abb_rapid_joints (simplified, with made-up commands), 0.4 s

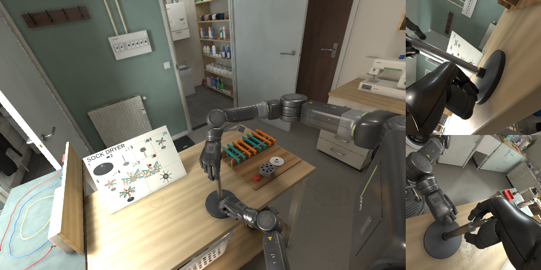R joints 84 28 -83 72 117 -75 -66, 497 -66 202, 0 1 -100, -27 96 1, 25, tips 15 27 125, 24 67 125, 7 67 125, -10 40 66, -21 40 59. L joints 14 6 -58 95 -51 -59 45, 460 -28 22, 64 23 -74, -75 41 -52, 0, tips 21 -44 80, 17 -48 125, 6 -43 75, -10 -40 66, -22 -38 60. Torso joints 385. Base. Camera 168 351 758, 55 -62 -56, -81 -57 -15
T_ROB_R: MoveAbsJ [84.1,28.0,-83.2,72.3,117.4,-75.0,-65.7], v10, fine, tool0;
T_ROB_R: g_MoveTo 25.4;
T_ROB_R: Set_thumb [15.2,26.7,124.6];
T_ROB_R: Set_index [23.9,67.3,125.0];
T_ROB_R: Set_middle [6.7,67.0,125.2];
T_ROB_R: Set_ring [-10.0,40.4,66.2];
T_ROB_R: Set_little [-21.3,39.5,58.8];
T_ROB_L: MoveAbsJ [14.1,6.1,-58.2,94.8,-51.2,-59.1,44.6], v10, fine, tool0;
T_ROB_L: g_MoveTo 0.0;
T_ROB_L: Set_thumb [21.4,-44.4,80.3];
T_ROB_L: Set_index [17.2,-48.0,124.6];
T_ROB_L: Set_middle [5.8,-43.3,74.8];
T_ROB_L: Set_ring [-9.9,-40.0,66.2];
T_ROB_L: Set_little [-22.3,-38.4,59.6];
Set_torso [385.0];
Set_base [0.0,0.0,0.0];

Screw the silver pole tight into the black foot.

T_ROB_R: MoveAbsJ [84.1,28.2,-83.3,72.5,117.2,-74.7,-65.3], v10, fine, tool0;
T_ROB_R: g_MoveTo 18.5;
T_ROB_R: Set_thumb [15.2,32.7,124.6];
T_ROB_R: Set_index [23.9,63.3,125.0];
T_ROB_R: Set_middle [6.6,62.0,125.2];
T_ROB_R: Set_ring [-10.1,40.3,65.9];
T_ROB_R: Set_little [-21.4,38.5,59.7];
T_ROB_L: MoveAbsJ [14.1,6.1,-58.2,93.6,-50.6,-58.7,44.9], v20, fine, tool0;
T_ROB_L: Set_thumb [21.4,-44.5,80.4];
T_ROB_L: Set_index [18.2,-38.5,121.3];
T_ROB_L: Set_middle [5.7,-43.3,75.6];
T_ROB_L: Set_ring [-10.1,-40.2,65.9];
T_ROB_L: Set_little [-22.3,-38.4,59.5];
Set_base [-0.2,-0.1,0.0];
